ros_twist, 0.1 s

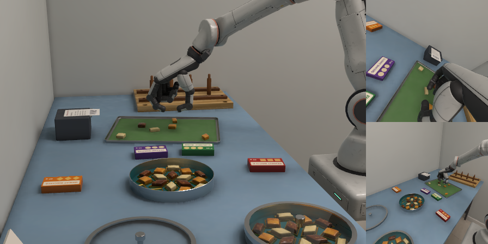R 583 -309 80, -1 2 -100, 97 -26 -1, 19, tips 24 38 155, 24 95 157, 9 62 106, -14 57 94, -30 55 85. Base. Camera 777 1225 526, -14 -94 -30, -99 15 0

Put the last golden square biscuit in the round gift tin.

twist: {linear: {x: -0.023, y: -0.166, z: -0.104}, angular: {x: 0.00, y: 0.00, z: 0.00}}
gripper: {position: 0.019}
thumb: {thumb_x: 0.000, thumb_y: 0.000, thumb_z: 0.000}
index: {index_x: 0.000, index_y: 0.000, index_z: 0.000}
middle: {middle_x: 0.000, middle_y: 0.000, middle_z: 0.000}
ring: {ring_x: 0.000, ring_y: 0.000, ring_z: 0.000}
little: {little_x: 0.000, little_y: 0.000, little_z: 0.000}
cmd_vel: {linear: {x: 0.000, y: 0.000}, angular: {z: 0.00}}
